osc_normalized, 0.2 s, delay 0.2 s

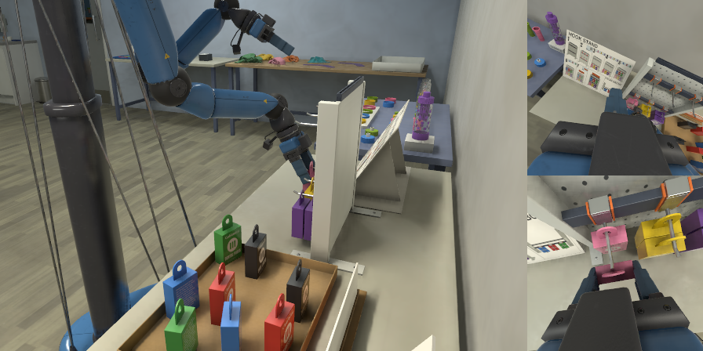R 527 -85 862, 43 -25 -86, -51 -86 0, 60. L 489 88 1198, 80 -25 -54, -25 -97 7, 0. Base. Camera 258 -1136 1301, 12 92 -38, 99 -13 0

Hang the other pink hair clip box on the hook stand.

[0.049, -0.030, -0.025, 0.000, 0.000, 0.000, -0.15, 0.000, 0.000, 0.000, 0.000, 0.000, 0.000, 0.99, 0.000, 0.000, 0.000]
